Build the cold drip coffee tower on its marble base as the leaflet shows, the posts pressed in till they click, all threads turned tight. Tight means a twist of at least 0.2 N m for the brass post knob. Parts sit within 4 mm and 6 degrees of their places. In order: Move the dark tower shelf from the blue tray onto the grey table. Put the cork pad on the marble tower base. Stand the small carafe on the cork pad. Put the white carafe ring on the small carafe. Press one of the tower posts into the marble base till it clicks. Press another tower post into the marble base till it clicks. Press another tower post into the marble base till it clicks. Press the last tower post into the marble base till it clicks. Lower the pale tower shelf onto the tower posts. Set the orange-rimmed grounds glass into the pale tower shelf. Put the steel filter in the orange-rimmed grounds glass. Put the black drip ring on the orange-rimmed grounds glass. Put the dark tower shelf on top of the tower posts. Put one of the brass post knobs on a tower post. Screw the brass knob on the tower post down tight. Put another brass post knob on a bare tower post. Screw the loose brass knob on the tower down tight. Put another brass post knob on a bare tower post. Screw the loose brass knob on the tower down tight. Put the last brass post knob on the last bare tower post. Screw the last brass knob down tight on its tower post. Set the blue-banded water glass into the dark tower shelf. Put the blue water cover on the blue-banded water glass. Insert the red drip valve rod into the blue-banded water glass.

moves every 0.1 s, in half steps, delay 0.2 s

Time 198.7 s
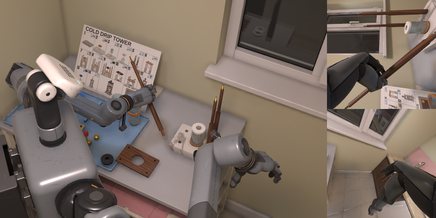C547 R566763428500600500591500541096t517487622i529606623m506607625r482607621e510721332 L491823571512548587405531496013t517469623i525439625m506440625r487445621e381774539

L564480492529522508500
L565492494529522509500
L565510494527522509500
L568524493527522507500
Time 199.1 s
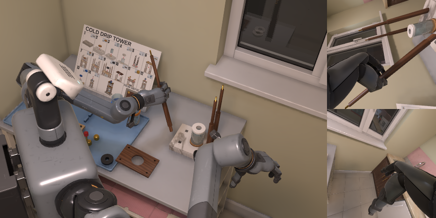C547 R566763428500600500591500541096t517487622i529606623m506607625r482607621e510721332 L507817570526527593404521520013t517469623i525439625m506440625r487445621e389777542

L568532493527522507500e557522504
L565534494527522509500
L558532496525520508500
L547528496519516508500
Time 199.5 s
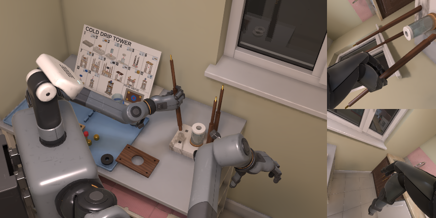C547 R566763428500600500591500541096t517487622i529606623m506607625r482607621e510721332 L521822569538511592408511537013t517469623i525439625m506440625r487445621e401783542

L534518497513512505500
L519510497507508503500
L507504499
L502500501
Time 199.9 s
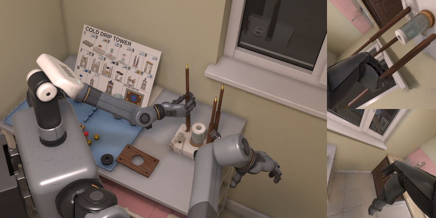C547 R566763428500600500591500541096t517487622i529606623m506607625r482607621e510721332 L531827568547500588412500547013t517469623i525439625m506440625r487445621e409784542

hold
hold
L504516502505498509500
L505528504511496515500
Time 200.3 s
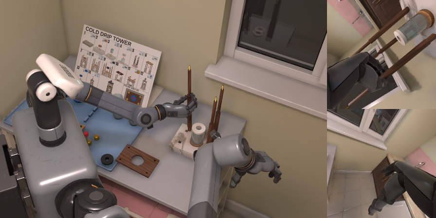C547 R566763428500600500591500541096t517487622i529606623m506607625r482607621e510721332 L531827568548500588412500548013t517469623i525439625m506440625r487445621e409784542

L503520503508498512500
hold
hold
hold
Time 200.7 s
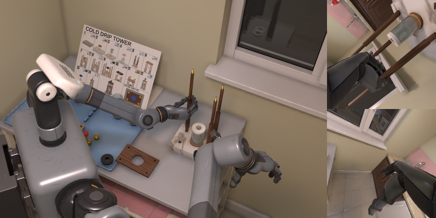C547 R566763428500600500591500541096t517487622i529606623m506607625r482607621e510721332 L532831569547499588412491546013t517469623i525439625m506440625r487445621e411786541

hold
L500500500
L500506500
L501510498
L503510499
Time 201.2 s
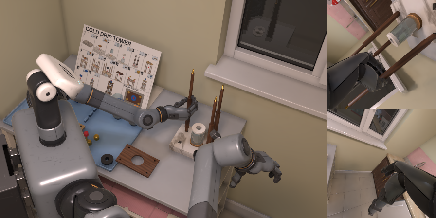C547 R566763428500600500591500541096t517487622i529606623m506607625r482607621e510721332 L532831569547499588412491546013t517469623i525439625m506440625r487445621e411786541

L502510501
L500510500
L498512499
L500512500
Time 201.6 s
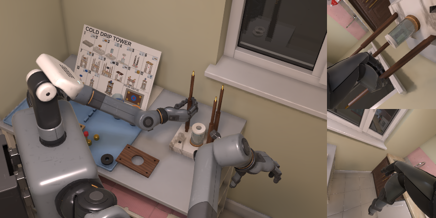C547 R566763428500600500591500541096t517487622i529606623m506607625r482607621e510721332 L532834569547499589412491546013t517469623i525439625m506440625r487445621e412787541

L501510498
L501510498
L500510500
L500510500
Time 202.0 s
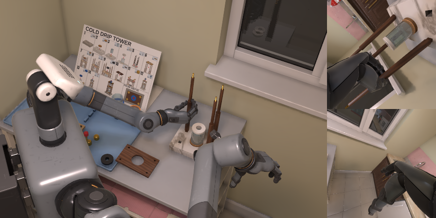C547 R566763428500600500591500541096t517487622i529606623m506607625r482607621e510721332 L532836569547499588412491546013t517469623i525439625m506440625r487445621e413788540

L500510500
L500510500
L498510499
L498500499
